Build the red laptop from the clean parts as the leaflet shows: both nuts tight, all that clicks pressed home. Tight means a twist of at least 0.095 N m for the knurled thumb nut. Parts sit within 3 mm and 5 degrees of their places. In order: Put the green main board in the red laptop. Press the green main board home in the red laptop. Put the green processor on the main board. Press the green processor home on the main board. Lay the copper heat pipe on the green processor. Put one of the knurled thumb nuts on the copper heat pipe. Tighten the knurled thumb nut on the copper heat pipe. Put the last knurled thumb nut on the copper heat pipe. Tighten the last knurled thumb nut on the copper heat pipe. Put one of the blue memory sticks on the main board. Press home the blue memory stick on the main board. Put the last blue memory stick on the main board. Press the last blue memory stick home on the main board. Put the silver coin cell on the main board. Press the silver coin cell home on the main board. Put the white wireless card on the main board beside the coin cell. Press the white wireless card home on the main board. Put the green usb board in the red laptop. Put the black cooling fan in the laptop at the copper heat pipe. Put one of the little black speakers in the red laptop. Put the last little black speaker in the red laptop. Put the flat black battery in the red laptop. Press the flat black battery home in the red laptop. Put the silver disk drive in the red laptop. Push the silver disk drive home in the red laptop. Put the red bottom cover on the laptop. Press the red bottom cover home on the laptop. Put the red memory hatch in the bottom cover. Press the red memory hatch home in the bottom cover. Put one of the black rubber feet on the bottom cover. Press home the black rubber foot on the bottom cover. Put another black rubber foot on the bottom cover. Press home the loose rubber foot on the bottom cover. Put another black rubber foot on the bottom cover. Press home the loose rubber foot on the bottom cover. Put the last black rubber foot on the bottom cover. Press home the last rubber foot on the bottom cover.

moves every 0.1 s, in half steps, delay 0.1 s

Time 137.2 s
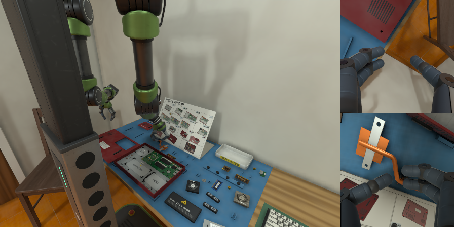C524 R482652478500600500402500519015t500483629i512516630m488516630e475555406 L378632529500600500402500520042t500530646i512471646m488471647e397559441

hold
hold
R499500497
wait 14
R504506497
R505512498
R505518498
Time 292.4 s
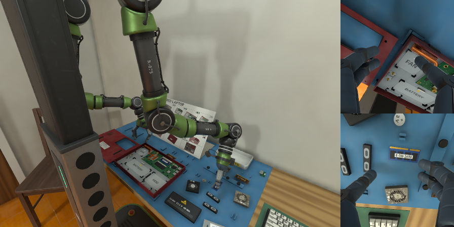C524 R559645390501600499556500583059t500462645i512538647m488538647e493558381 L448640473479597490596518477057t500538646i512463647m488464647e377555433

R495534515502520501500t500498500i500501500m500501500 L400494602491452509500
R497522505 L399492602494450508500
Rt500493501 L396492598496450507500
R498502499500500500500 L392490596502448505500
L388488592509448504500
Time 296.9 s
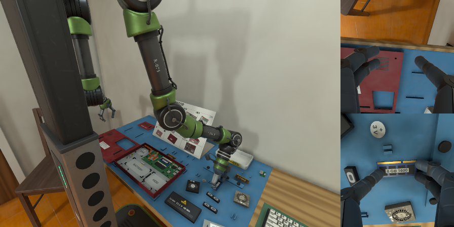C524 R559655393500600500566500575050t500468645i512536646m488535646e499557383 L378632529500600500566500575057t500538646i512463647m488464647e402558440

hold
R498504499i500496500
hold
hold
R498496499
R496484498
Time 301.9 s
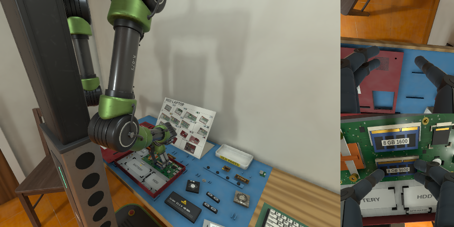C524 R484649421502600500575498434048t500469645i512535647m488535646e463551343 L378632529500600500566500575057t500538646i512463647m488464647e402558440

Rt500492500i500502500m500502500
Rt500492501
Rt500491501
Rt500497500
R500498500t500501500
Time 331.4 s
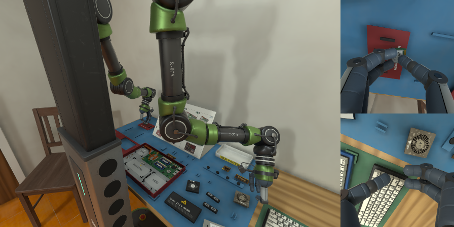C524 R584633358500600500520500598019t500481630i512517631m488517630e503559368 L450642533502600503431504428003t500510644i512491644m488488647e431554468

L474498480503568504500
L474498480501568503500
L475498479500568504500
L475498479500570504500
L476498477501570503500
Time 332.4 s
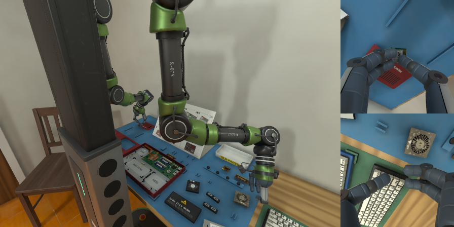C524 R584633358500600500520500598019t500481630i512517631m488517630e503559368 L441642524501600502402501517003t500510644i512491644m488488647e421559444

L492496462501570503500
L496496458501568503500
L510496444502564501500
L525498427502558501500
L545498409502554501500
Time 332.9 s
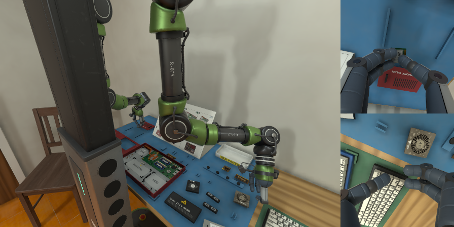C524 R584633358500600500520500598019t500481630i512517631m488517630e503559368 L440641515501600502421499561003t500510644i512491644m488488647e413558430

L561498394499552502500
L573498384499554502500
L577498380498556499500
L577498380498560499500
L577498380498564499500
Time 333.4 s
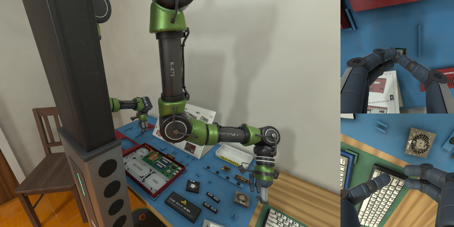C524 R584633358500600500520500598019t500481630i512517631m488517630e503559368 L454641493500600502450498587003t500510644i512491644m488488647e399555426

L577498380497566501500
L576498382497568501500
L576498382496568500500
L577498380496568500500
L580498379496568498500
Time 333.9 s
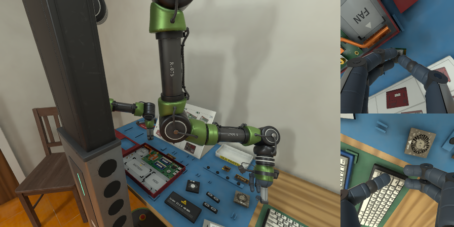C524 R584633358500600500520500598019t500481630i512517631m488517630e503559368 L471641467499600502500498600003t500510644i512491644m488488647e392555438

L580498379498566499500
L580498379498562499500
L581498377497558501500
L581498377497552501500
L581500377497548501500
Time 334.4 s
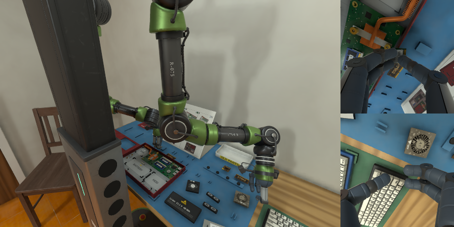C524 R584633358500600500520500598019t500481630i512517631m488517630e503559368 L486640445500600502539498592003t500510644i512491644m488488647e401557446

L581500377497544501500
L578504382496540500500
L565518400496530498500
L549530424498522499500
L527526455
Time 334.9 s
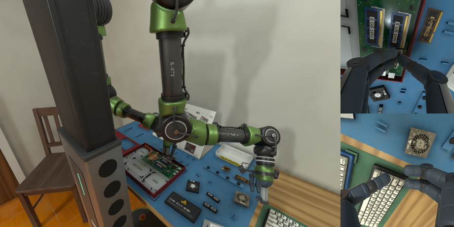C524 R584633358500600500520500598019t500481630i512517631m488517630e503559368 L502642422500600501563500578003t500510644i512491644m488488647e418559442

L513514478
hold
hold
L496500500
hold
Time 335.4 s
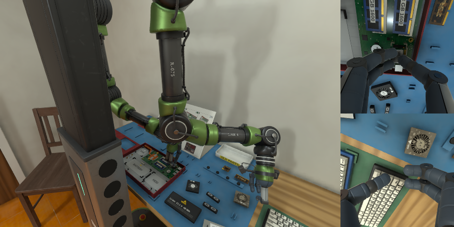C524 R584633358500600500520500598019t500481630i512517631m488517630e503559368 L505645418500600501566500575003t500510644i512491644m488488647e421559441

hold
hold
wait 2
L497508501
L497514501
L497514501
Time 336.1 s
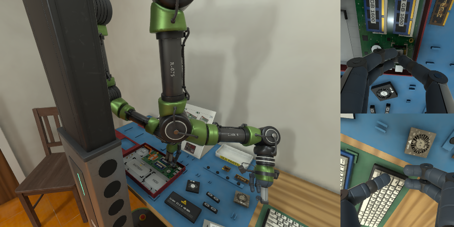C524 R584633358500600500520500598019t500481630i512517631m488517630e503559368 L505646418500600501566500575003t500510644i512491644m488488647e421559441

hold
hold
hold
hold
L501502498499506502500
L501504498501508503500
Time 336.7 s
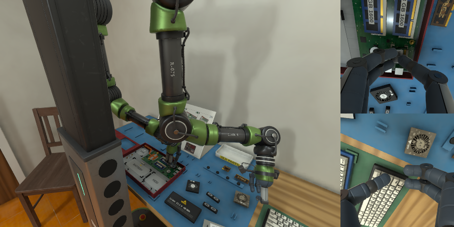C524 R584633358500600500520500598019t500481630i512517631m488517630e503559368 L504647418500600501566500575003t500510644i512491644m488488647e421559440

L503506499501508503500
L500508500
L500508500
L498508499
L498506499
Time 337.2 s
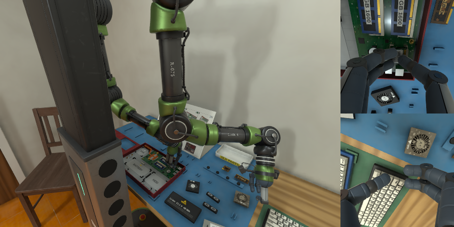C524 R584633358500600500520500598019t500481630i512517631m488517630e503559368 L505649418498600501569501572003t500510644i512491644m488488647e423559440

L497506501
hold
hold
hold
Lt500497499m500504498
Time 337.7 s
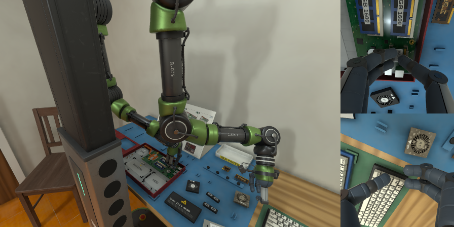C524 R584633358500600500520500598019t500481630i512517631m488517630e503559368 L505649418498600501569501572003t500510644i512491644m488488647e423559440

Lt500501500i500497501m500501499
Lt500505501i500494502m500498500
Lt500507501i500493502m500496500
Li500494502
Lt500503501i500494502
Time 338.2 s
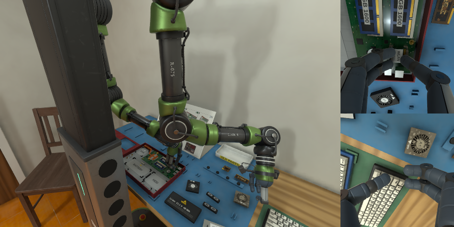C524 R584633358500600500520500598019t500481630i512517631m488517630e503559368 L505649418498600501569501572013t500516645i512488645m488485646e423559440

L496496498i500494502
L496490498i500494502
L495486497496500504500i500495502
L491488496486500511500i500501500
L487492491478500518500
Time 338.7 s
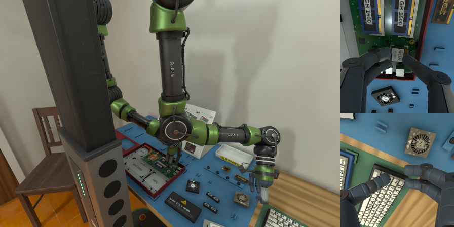C524 R584633358500600500520500598019t500481630i512517631m488517630e503559368 L505648418496600498569504572016t500517646i512482647m488484646e422559440

L486494488471500522500
L487498489475500519500
L490502493483500512500
L493510496
L496518498
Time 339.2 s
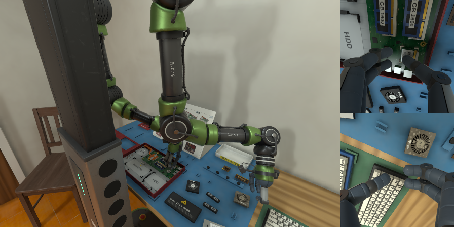C524 R584633358500600500520500598019t500481630i512517631m488517630e503559368 L502648416485598484567522570015t500516645i512484647m488484646e423559440

L498522499
L496526498
L495528497
L493526496t500505502
Lt500507504
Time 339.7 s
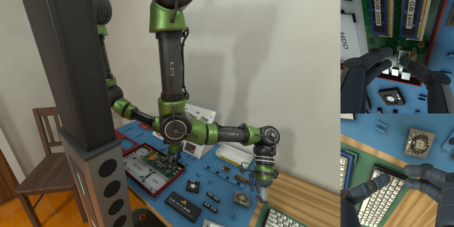C524 R584633358500600500520500598019t500481630i512517631m488517630e503559368 L503650417486598485567521571009t500511642i512484647m488484646e424559440

L490522493t500509505
L488514492t500511506
L488502492t500512506
L490486493t500513507
L492472494t500513506
L495468497
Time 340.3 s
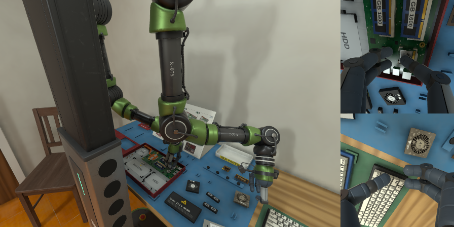C524 R584633358500600500520500598019t500481630i512517631m488517630e503559368 L502648416485598484567522571015t500516646i512484647m488484646e423559440

L497474501t500505501
Lt500495498
Lt500493497
Lt500494497
hold
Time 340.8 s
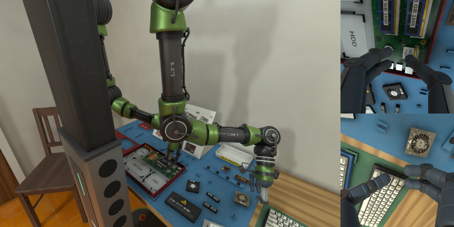C524 R584633358500600500520500598019t500481630i512517631m488517630e503559368 L502645416485597484567522571016t500518646i512484647m488484646e422559441

hold
Rt500493506i500507506m500506506 Lt500499500
Rt500476516i500524516m500524516
Rt500456517i500543517m500543517
Rt500455510i500547509m500548509
Rt500470501i500533500
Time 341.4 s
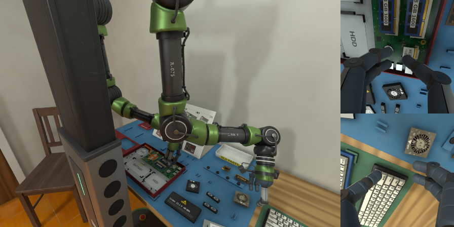C524 R584633358500600500520500598083t500449648i512549649m488549648e503559368 L502645416485597484567522570015t500517646i512484647m488484646e422559441

Rt500484497i500517497m500517497
hold
hold
R513508509500504500500t500503500i500496500m500496500 L494480504500498500500
R529516519500510500500t500512500i500488500m500487500 L485464513500496500500
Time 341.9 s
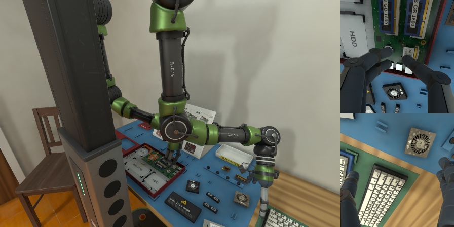C524 R584633358500600500520500598126t500426646i512573647m488573646e504559368 L502644416485597484567522571015t500516646i512484647m488484646e422559441

R541524525501532498500i500488500 L461460539500488500500
R545526527501554498500t500510500i500489500m500489500 L435468564500478500500
R545526527500574500500t500510500i500489500m500488500 L415478585503468499500
R544524528500582500500t500511500i500489500m500488500 L406486596503460499500
R542522528500586500500t500510500i500489500m500488500 L401492601504454502500
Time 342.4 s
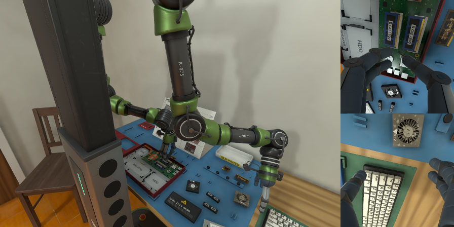C524 R593638363500600500549500587096t500442646i512556647m488555647e521557369 L492638426487598482558522579015t500516646i512484647m488484646e406558445

R540520528500586500500t500510500i500489500m500488500 L401494601504448502500
R537518529500586500500t500510500i500489500m500488500 L401496601505442503500
R536516531500586500500t500510500i500489500m500488500 L404496600506436505500
R533514532500586500500t500511500i500488500m500488500 L408496595506432505500
R532510534500586500500t500511500i500488500m500488500 L413496591505428507500
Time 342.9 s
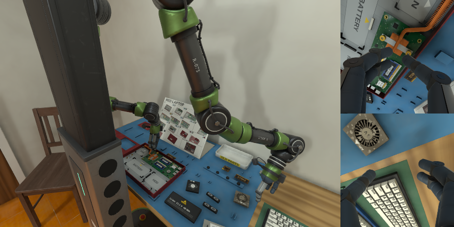C524 R601643369501600500590499543063t500458646i512539647m488537647e539551370 L473637447493598481522521595015t500516646i512484647m488484646e389554440

R530508535502586501500t500512500i500489500m500495500 L419498583507428508500
R530506535502586501500t500506500i500494500m500495500 L423498578507428508500
R527506536502586501500t500506500i500496500m500496500 L428498574509428509500
R526504537500586500500t500508498i500493499m500493499 L433498572509426509500
R523502540500586500500t500503500i500498500m500498500 L435498568508426511500
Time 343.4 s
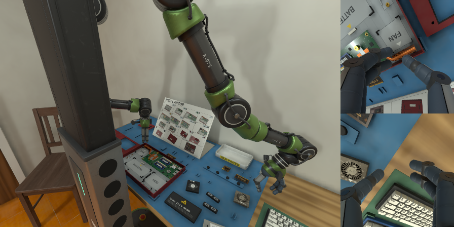C524 R608645377500600500598500478037t500472646i512526647m488526647e551545370 L456636465498598482467516593015t500516646i512484647m488484646e387552428

R522500542500588500500t500501500 L435498568508426511500
R522498542500588500500 L435498568508428511500
R519498543502586501500t500499500i500501500 L434496570508428511500
R519498543503586499500 L431496571510428512500
R519498543501586498500 L428496574510428512500
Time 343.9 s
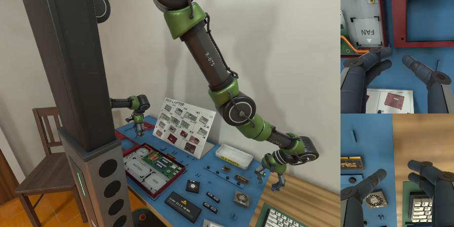C524 R613645386500600499567500426035t500473646i512526647m488525647e551545370 L443636479499599487424508564015t500516646i512484647m488484646e396553419

R521498544501586498500 L423496580510428512500
R520498546500586500500 L414496585510428512500
R522498546500586500500 L407496588511430510500
R522498546501586498500 L401494592510432507500
R523498549501586498500 L398494594511438505500
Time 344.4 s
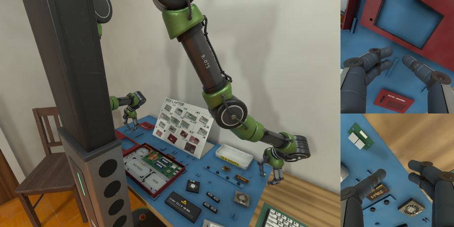C524 R618645394499600499518499402036t500473646i512526647m488525647e544549371 L428635494498600492403500524015t500516646i512484647m488484646e411556421

R521498548501586498500 L395492595510444503500
R524500552501586498500 L393492594510452503500
R524504552501586498500 L393492594508458502500
R525510553501578498500 L392492596506462501500
R523518549501566498500 L395492595507466499500
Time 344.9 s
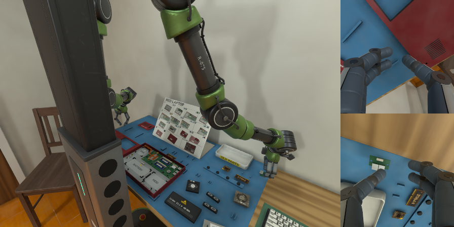C524 R623646406499600499454499411036t500473646i512526647m488525647e540550375 L405634516499600498401499485015t500516646i512484647m488484646e420559435

R516526535501544498500 L402492590504472500500
R508530520501524498500 L411494581504478500500
R502524505 L431494562502484501500
L453494541502490501500
L473496523
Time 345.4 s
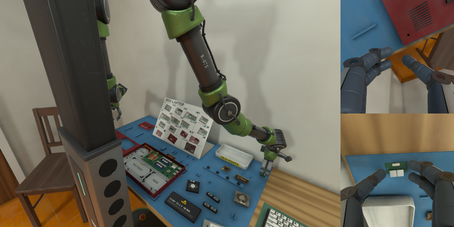C524 R625651410499600500437499422036t500473646i512526647m488525647e544548378 L389633531500600500405500469015t500516646i512484647m488484646e418558453

hold
hold
hold
hold
R498498499
hold
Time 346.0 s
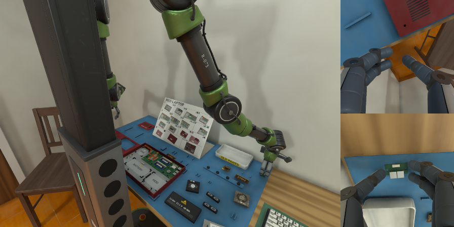C524 R625651410500600500437499422036t500473646i512526647m488525647e545548378 L387632532500600500405500469015t500516646i512484647m488484646e418558455

L501500498
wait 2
R497502501
R496506504503500499500
R497512505
R496518503
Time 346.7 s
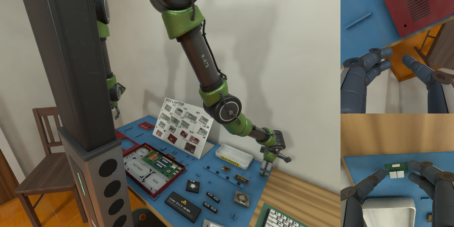C524 R625652411500600500437500422036t500473646i512526647m488525647e545548379 L387633532500600500405500469015t500516646i512484647m488484646e418558454

R498516499
R498514499
hold
hold
hold
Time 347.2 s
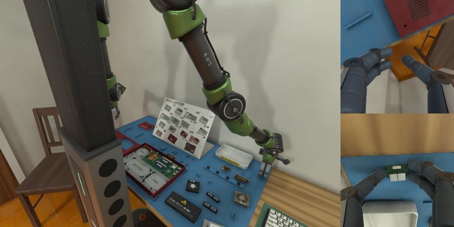C524 R625655411500600501437500422036t500473646i512526647m488526647e548546380 L387633532500600500405500469015t500516646i512484647m488484646e418558454

hold
L501498498
Rt500505500i500496500m500496500
Ri500495500m500495500
Rt500506500m500495500
Rt500506500i500494500m500495500
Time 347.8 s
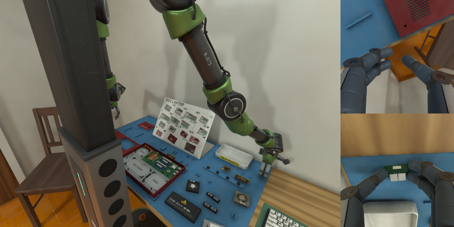C524 R625655411500600500437500422029t500478646i512526647m488522647e548546380 L387633532500600500405500469015t500516646i512484647m488484646e418558454

Rt500506500m500498500
Rt500500499i500494500m500499500
Rt500502499i500499499m500498499
Rt500505498i500496498m500495498
Rt500509498i500494498m500493498
Rt500510497i500493498m500492498
hold
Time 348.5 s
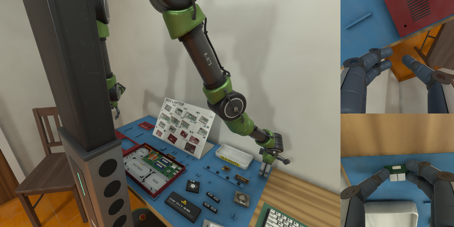C524 R625655411500600501437500422026t500479646i512523647m488523647e549546380 L387633532500600500405500469015t500516646i512484647m488484646e418558454

hold
R496492498
R497480496500498500500
R496464494500488500500
R493452488500476500500
R484452474500458500500
R478460463500444500500
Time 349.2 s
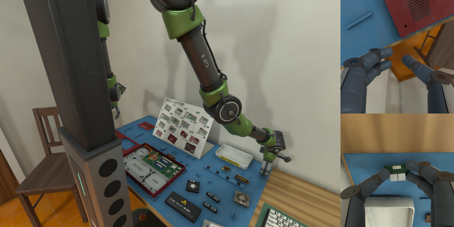C524 R625650410500600501444500417026t500479646i512523647m488523647e542550377 L388632532500600500405500469015t500516646i512484647m488484646e418558454

R476472455500434500500
R474484449500432500500
R476490450502430501500
R476494455502430501500
R477496455502430501500
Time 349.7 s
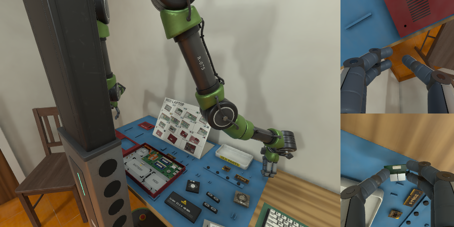C524 R620645401500600500486500401026t500479646i512523647m488523647e541550372 L388632532500600500405500469015t500516646i512484647m488484646e418558454

R477498457500430500500
R477498457500430500500
R477498457500430500500
R477498460499430502500
R477498460499430502500
